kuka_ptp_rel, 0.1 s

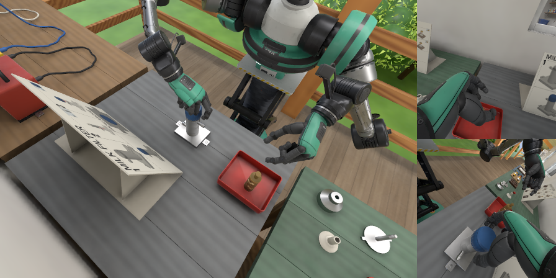R joints 112 45 -101 95 131 -67 -61, 476 -83 986, 0 0 -100, -20 98 0, 71, tips 15 4 124, 23 90 125, 6 89 125, -10 40 66, -21 39 60. L joints 36 48 -9 134 43 -86 87, 509 185 1065, 36 -59 -72, -86 -52 0, 25, tips 15 -19 124, 15 -74 125, 6 -44 74, -10 -40 66, -22 -39 60. Torso joints 228. Base. Camera 825 174 1480, -49 -26 -83, -58 81 9

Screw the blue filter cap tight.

R: PTP_REL {A1 -1.63, A2 -4.21, A3 1.55, A4 -5.58, A5 0.71, A6 -7.95, A7 -9.29}
R: GRIP(70.9)
L: GRIP(24.8)
